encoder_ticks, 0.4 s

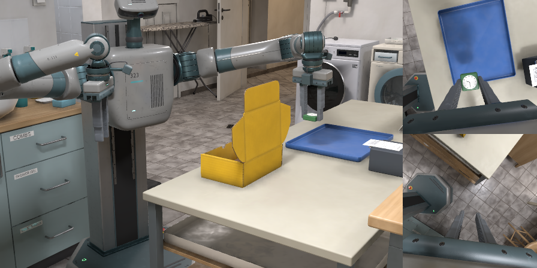R joints 110 71 -84 130 111 -105 21, 411 -367 143, 0 0 -100, 64 -77 0, 35. L joints 105 46 -92 91 -83 104 -37, 632 341 125, -2 11 -99, 99 14 0, 49. Torso joints 529. Base. Camera 1721 -1120 570, -73 63 -28, 66 75 0
3302,2859,1092,3523,3314,856,2292,35,3242,2577,1006,3088,1101,3232,1628,49,529,0,0,2048

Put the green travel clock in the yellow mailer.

3303,2864,1093,3525,3315,856,2289,35,3244,2576,1006,3091,1102,3233,1632,30,529,-5,-14,2062
